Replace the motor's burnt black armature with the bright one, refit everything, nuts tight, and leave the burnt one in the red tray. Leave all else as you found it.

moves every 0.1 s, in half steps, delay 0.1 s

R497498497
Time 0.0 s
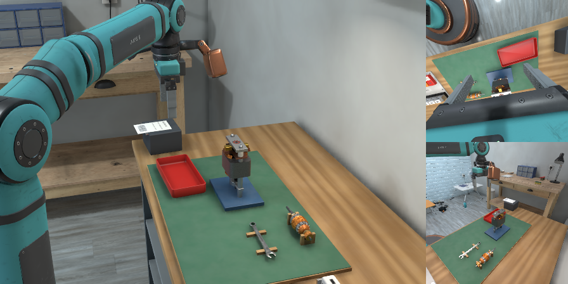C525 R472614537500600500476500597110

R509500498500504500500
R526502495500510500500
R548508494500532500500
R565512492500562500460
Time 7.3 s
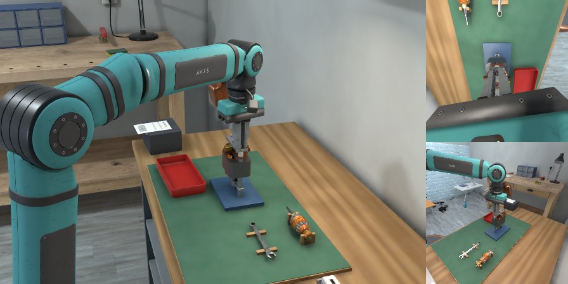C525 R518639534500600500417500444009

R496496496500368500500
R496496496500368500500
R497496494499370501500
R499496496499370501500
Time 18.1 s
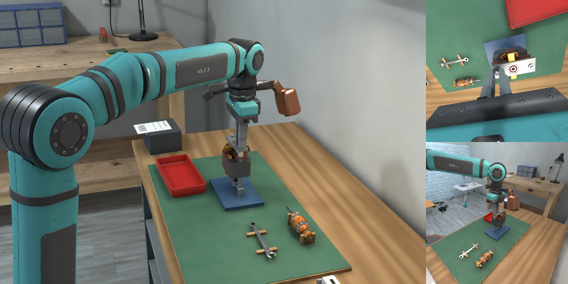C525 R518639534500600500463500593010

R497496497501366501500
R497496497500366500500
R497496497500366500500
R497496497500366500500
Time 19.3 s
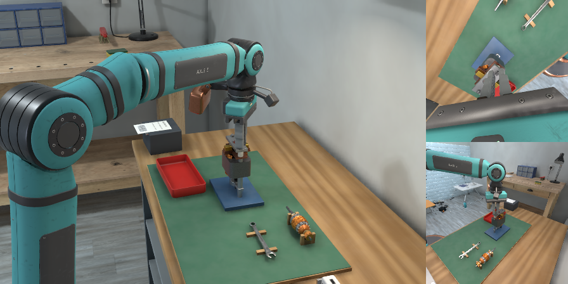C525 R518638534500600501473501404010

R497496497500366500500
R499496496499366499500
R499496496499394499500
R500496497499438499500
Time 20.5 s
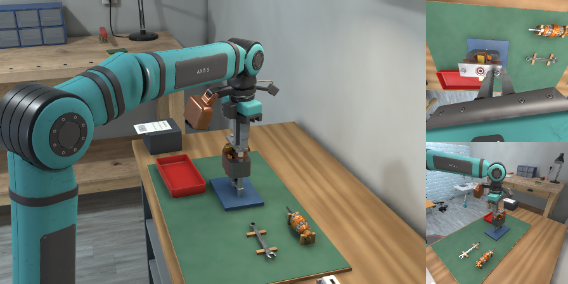C525 R518638534500600500545500411017

R500496497500632500500
R500498497500632500500
R499498496500632500500
R497498497501634499500
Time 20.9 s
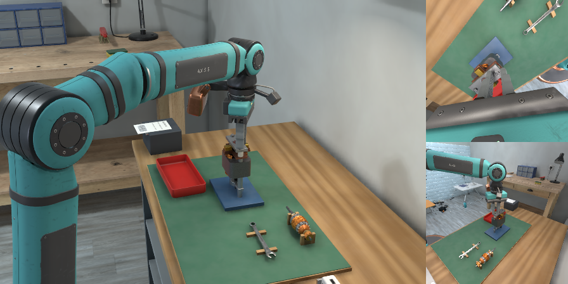C525 R518638534500600499466499406017

R497496497501634499500
R499496499501634499500
R499498499501632501500
R499498499501632501500
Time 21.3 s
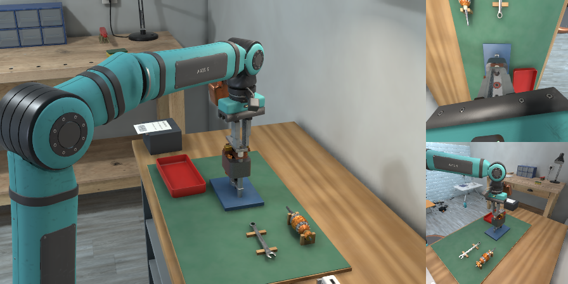C525 R518638534500600500408500461017

R497498497500632500500
R497496497499634499500
R499496499499634499500
R499496499501632499500
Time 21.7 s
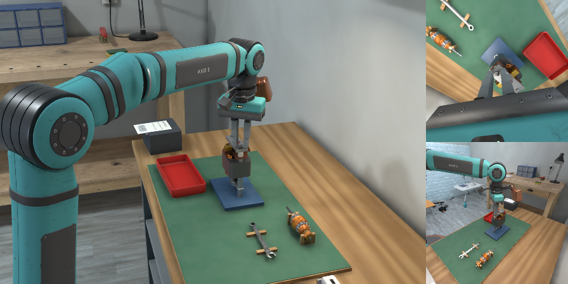C525 R518638534499600500409500541017

R499498499501632499500
R499498496500632500500
R500498497500634500500
R499496499500632500500
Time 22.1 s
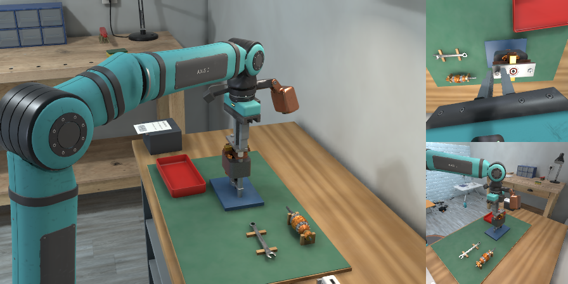C525 R518638534499600500468499595017

R499496499500632500500
R497496497500632500500
R499498499499634501500
R499498499499634501500
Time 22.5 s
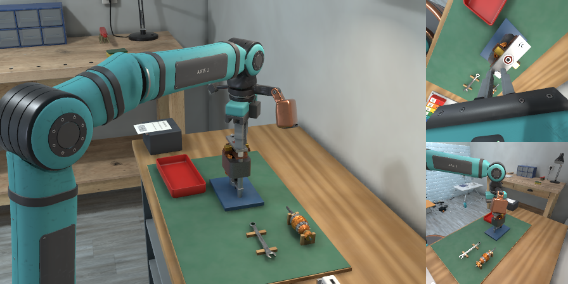C525 R518638534500600501547499588017

R499498499499634501500
R497496497500632500500
R497496497500632500500
R499496499500632500500
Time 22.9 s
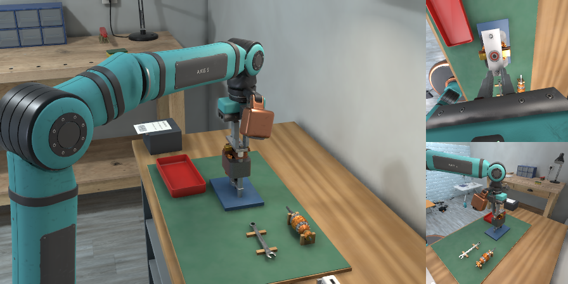C525 R518638534500600501597500525017

R500498497499604501500
R500498497499560501483
R499498499500494500500
R499496499500432500500
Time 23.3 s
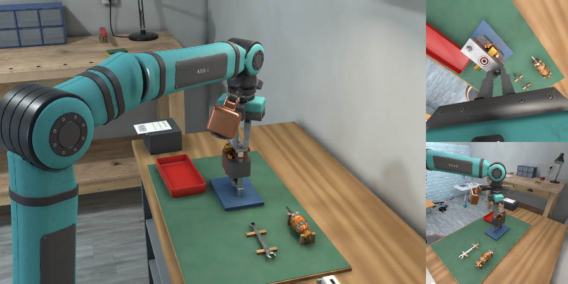C525 R518638534500600500595500470010

R499496499500390500500
R497496497500370500500
R497496497501366499500
R497496497501366499500
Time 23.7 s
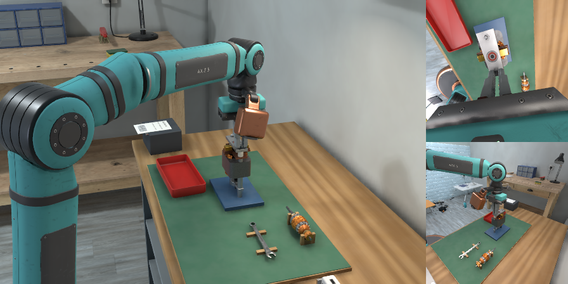C525 R518638534500600500594500533009

R497496497500368500500
R497496497500368500500
R497496497500368500500
R497496497501366499500
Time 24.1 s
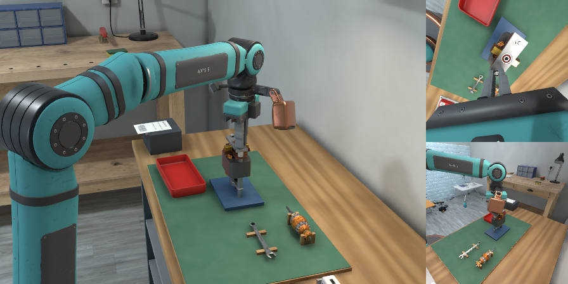C525 R518638534500600500540500592009

R497496497501366499500
R497496497501368501500
R497496497501368501500
R497496497501368501500
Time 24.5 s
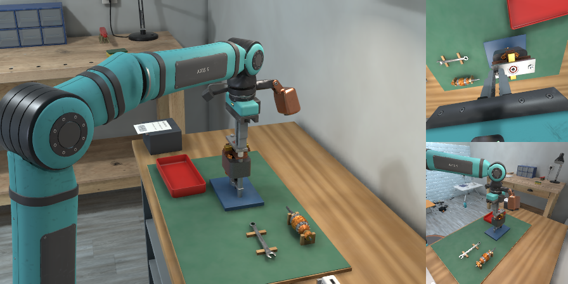C525 R518638534500600500460500592009

R497496497500366500500
R497496497500366500500
R497496497500368500500
R497496497501368501500
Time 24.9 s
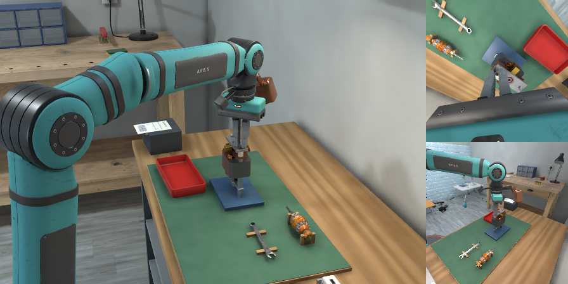C525 R518638534500600500405500532009

R497496497501368501500
R499496496501366501500
R499496496500366500500
R499496496500368500500
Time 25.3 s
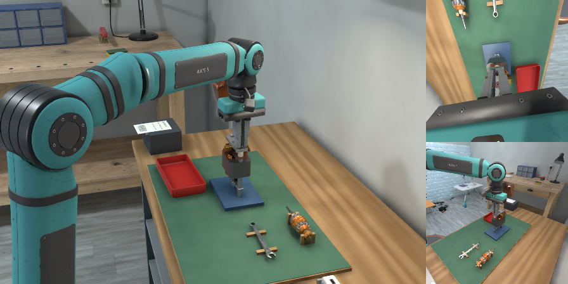C525 R518638534500600501412500453009

R497496497500368500500
R497496497500368500500
R497496497499366499500
R499496496499366499500
